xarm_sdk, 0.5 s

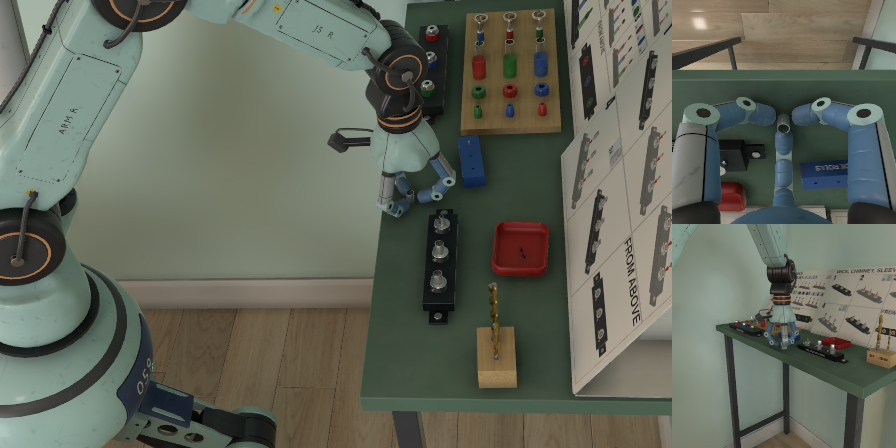R 435 193 0, 0 0 -100, 54 84 0, 19, tips 0 -18 132, 15 9 132, -15 8 132. Camera 552 -797 958, -16 70 -70, 99 8 -15
arm.set_servo_cartesian([435.4, 193.3, -0.5, 179.7, 0.1, 147.6])
arm.set_gripper_position(112)
arm.move_thumb(0.0, -17.8, 132.3)
arm.move_index(14.8, 8.9, 132.2)
arm.move_middle(-14.8, 8.5, 132.4)

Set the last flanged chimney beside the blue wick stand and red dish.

arm.set_servo_cartesian([435.6, 193.4, 16.3, 179.7, 0.1, 147.7])
arm.set_gripper_position(119)
arm.move_thumb(0.0, -18.5, 132.3)
arm.move_index(16.0, 9.7, 132.3)
arm.move_middle(-16.5, 9.2, 132.5)
